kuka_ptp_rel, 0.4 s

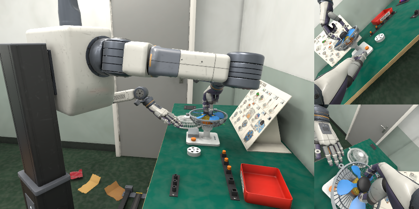R joints 79 62 -90 99 89 -45 -9, 573 -257 1033, 0 0 -100, 73 69 0, 54, tips 15 12 125, 23 81 126, 6 81 126, -10 40 66, -22 39 59. L joints 33 20 -54 99 49 -61 -15, 475 -44 907, 3 -8 -100, -37 93 -9, 29, tips 56 -104 74, 26 -141 100, 4 -153 102, -18 -145 97, -40 -122 85. Torso joints 811. Base. Camera -334 -716 1356, 72 63 -29, 65 -76 -1

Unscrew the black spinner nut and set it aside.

R: PTP_REL {A1 -5.61, A2 -2.42, A3 6.22, A4 8.63, A5 -31.92, A6 -16.46, A7 52.51}
R: GRIP(54.1)
R: SET_little({little_x 0.9, little_y 0.0, little_z 0.6})
L: PTP_REL {A1 0.01, A2 0.06, A3 0.05, A4 0.05, A5 0.09, A6 -0.02, A7 -0.03}
L: GRIP(28.9)
